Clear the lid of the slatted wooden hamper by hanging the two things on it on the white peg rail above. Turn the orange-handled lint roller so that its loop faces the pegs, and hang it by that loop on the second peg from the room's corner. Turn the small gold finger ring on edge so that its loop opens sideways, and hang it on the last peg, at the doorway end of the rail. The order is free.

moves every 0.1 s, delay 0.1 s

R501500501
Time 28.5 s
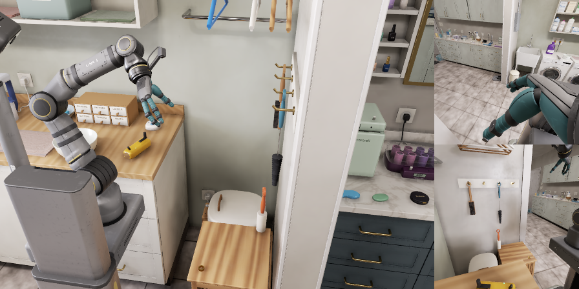C532 R463615471563577490479505402081t513490603i518589604m503590605e371621496

R506505502501498500500t500506501i500494501m500494500
R514513504504496499500t500510501i500490501m500489500
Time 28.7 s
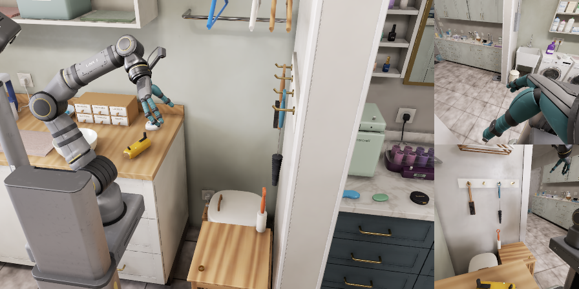C532 R463616471563577491479505402081t513491604i518588605m503589605e371621496

R525524507507493498500t500512503i500492502m500494500
R534534509510490496500t500503500i500499500m500499500
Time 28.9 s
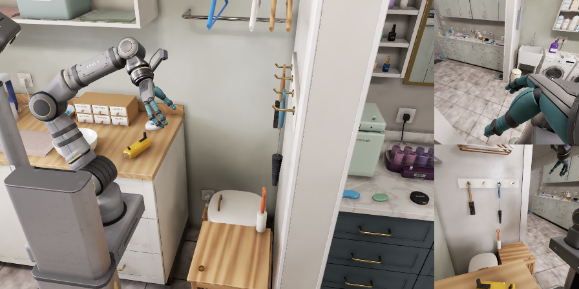C532 R467620472564577496483509402071t513498605i518580606m503581605e371620495

R540541512511488496500t500502500i500498500m500497500
R542544513512487496500t500511500i500492500m500494500
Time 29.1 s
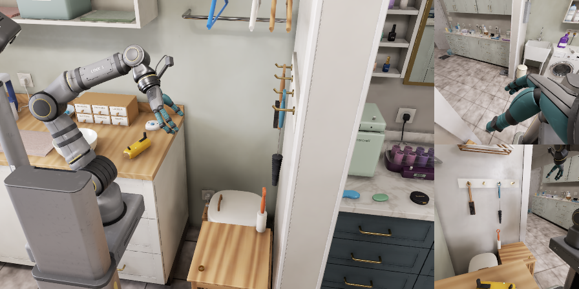C532 R474627475566575506490516402070t513499605i518581606m503582605e372620493

R543545515511487496500t500498499i500500499m500498500
R543545515511487496500t500504500i500498500m500498500
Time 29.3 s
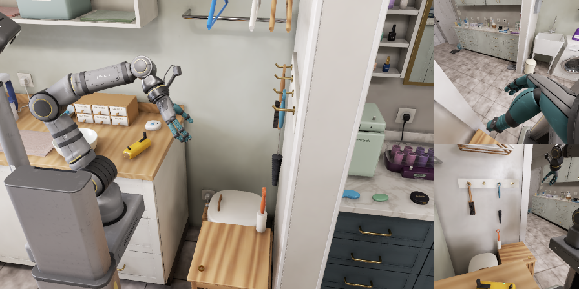C532 R482635477567573517499523403060t513505605i518576606m503578605e374618491

R543546516510486496500t500495499i500503499m500501500
R543546517510486497500i500501500
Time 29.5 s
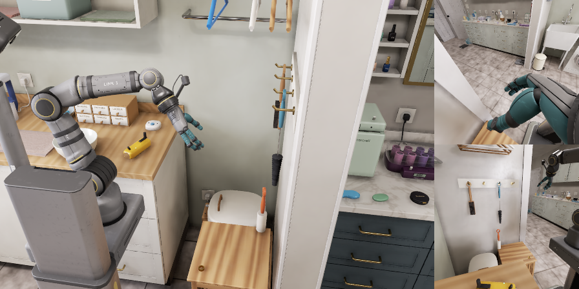C532 R490643480567570527507530405063t513503605i518577606m503578605e377617489

R542546518509486497500
R541546519509486497500
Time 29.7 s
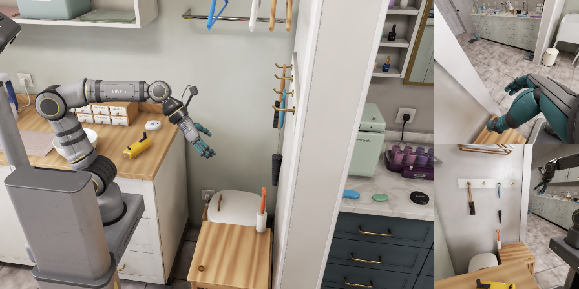C532 R498651484565567537516535408066t513500605i518579605m503579605e383614487

R540547521508486496500
R540547522506485496500
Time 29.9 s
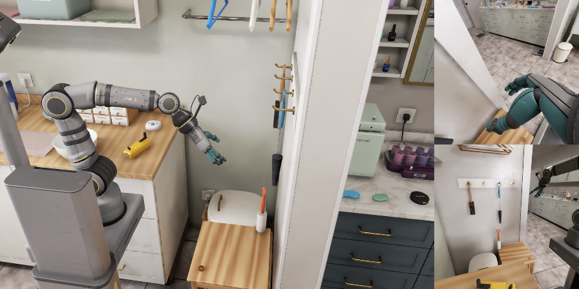C532 R505660488563563546525539412066t513500604i518579605m503579605e389613485

R538548523505485496500
R537548523504485495500
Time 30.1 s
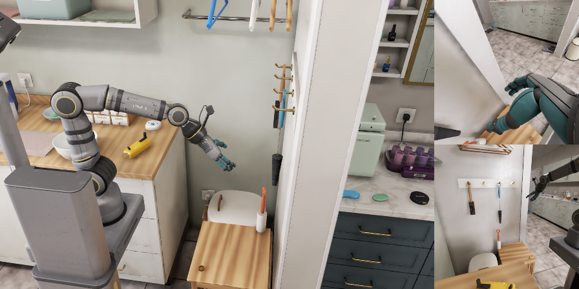C532 R512668492559560554534541416067t513500604i518579605m503579605e397611484

R535549524504486495500
R534550525503486494500
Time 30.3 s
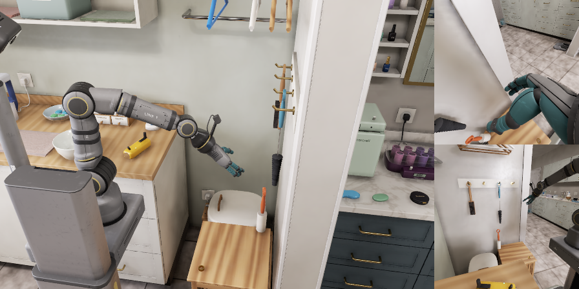C532 R518677496556557560543542420067t513500604i518579605m503579605e406611483

R532551526502487493500
R531551527501487491500
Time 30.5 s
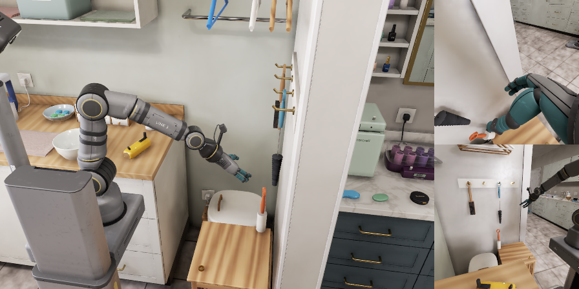C532 R524686501553554566551542425067t513500604i518579605m503579605e417613482

R528552528501488491500
R526553528501488490500
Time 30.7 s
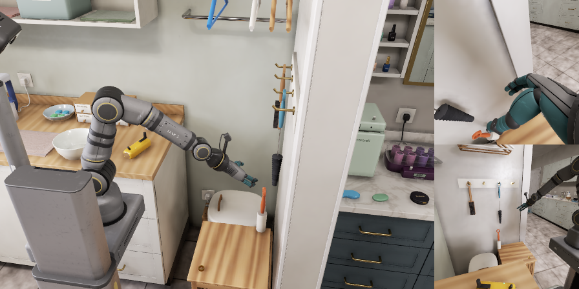C532 R529695506550551570559539429067t513500604i518579605m503579605e427616482

R523554528501489489500
R521555528501490488500
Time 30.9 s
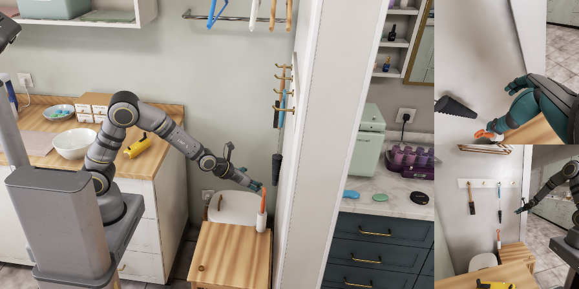C532 R533705511548547574566536434067t513500604i518579605m503579605e437621484

R519556528501492487500e550543520
R517556528501493486500
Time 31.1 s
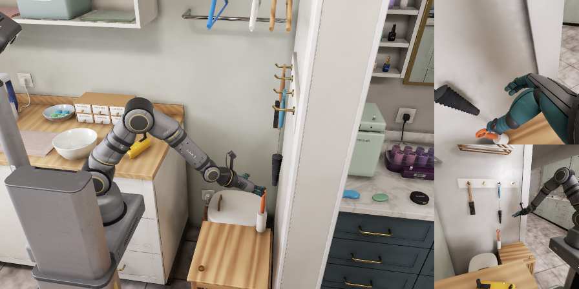C532 R537715516547543577572531438067t513500604i518579605m503579605e446629487

R514556527500493485500
R511555526501494485500
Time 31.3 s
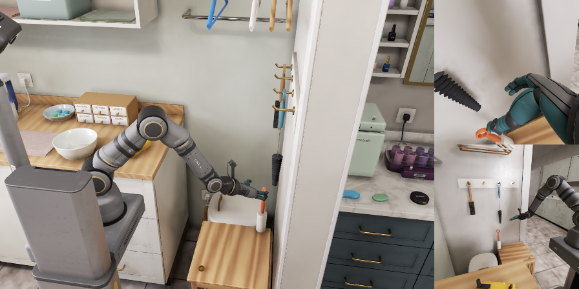C532 R540725521547538579577525442067t513500604i518579605m503579605e454638491

R509554524501495485500
R507552523502496485500
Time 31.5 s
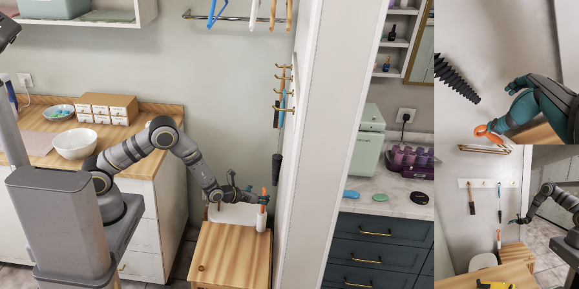C532 R542735526548533581581518445067t513500604i518579605m503579605e460649494

R505550522502496485500
R502547520502496486500
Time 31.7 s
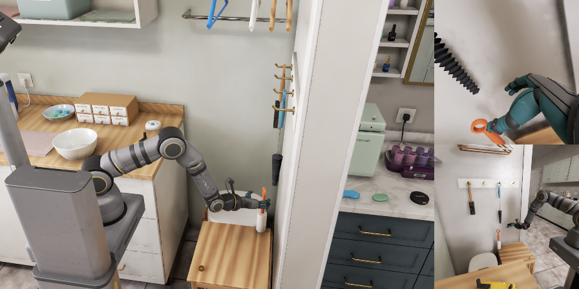C532 R543744530549528583584511447067t513500604i518579605m503579605e464661496

R500540515502496488500
R498530510502497490500
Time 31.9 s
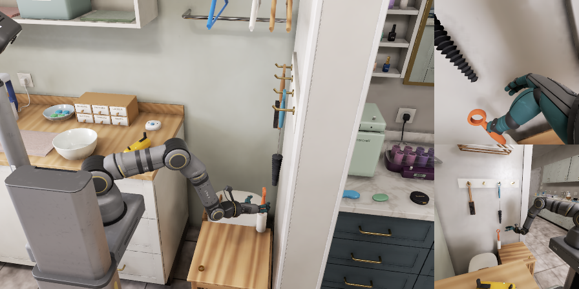C532 R543752533548523584586505449067t513500604i518579605m503579605e465672497

R498518506501498493500
R499508503
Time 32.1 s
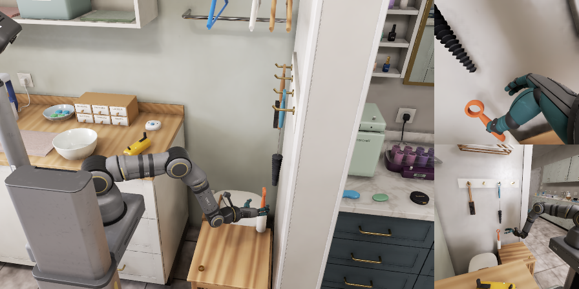C532 R543756534548519585587501451067t513500604i518579605m503579605e465678498

hold
hold
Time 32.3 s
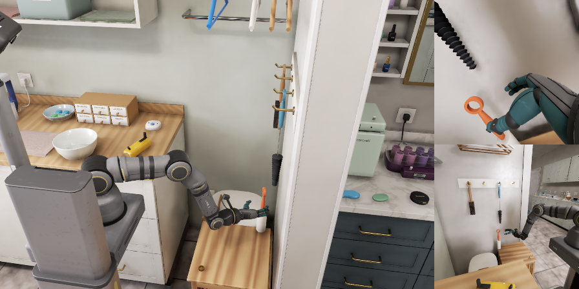C532 R543756534548519586587500451067t513500604i518579605m503579605e465680498

hold
hold
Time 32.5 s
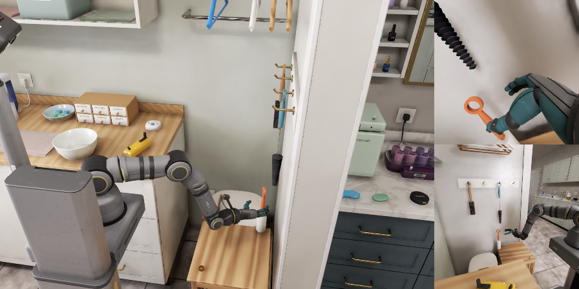C532 R543756534548519586587500451067t513500604i518579605m503579605e465679498

hold
R500499501
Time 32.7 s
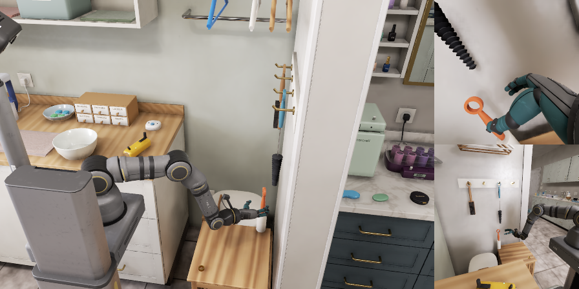C532 R543756534548519586587500451067t513500604i518579605m503579605e465679498

hold
hold
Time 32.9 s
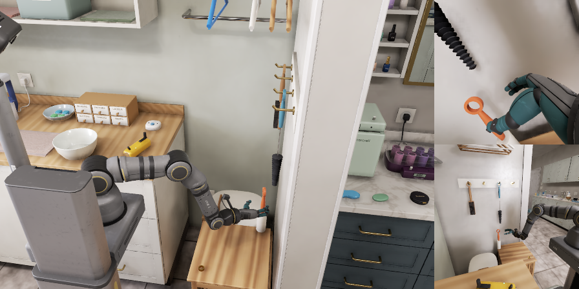C532 R543756534548519586587500451067t513500604i518579605m503579605e465679498

hold
R502506505t500503500i500497500m500497500
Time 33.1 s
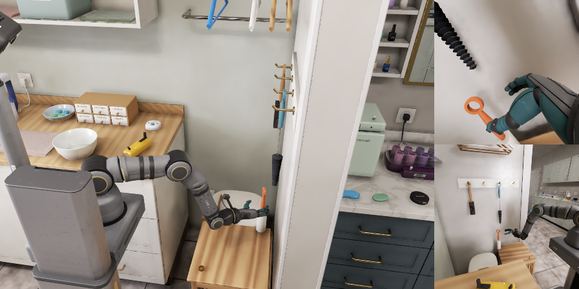C532 R543756534548519586587500451067t513500604i518579605m503579605e465679498

R503513510500501500500t500509500i500492500m500491500
R505521516500502500500t500512500i500489500m500488500
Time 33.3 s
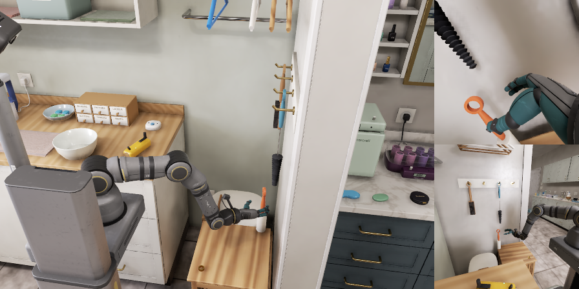C532 R543758536548519585587500451061t513502605i518576605m503576605e465682498

R506525519500503500500t500512500i500489500m500488500
R507525522t500503500i500498500m500499500
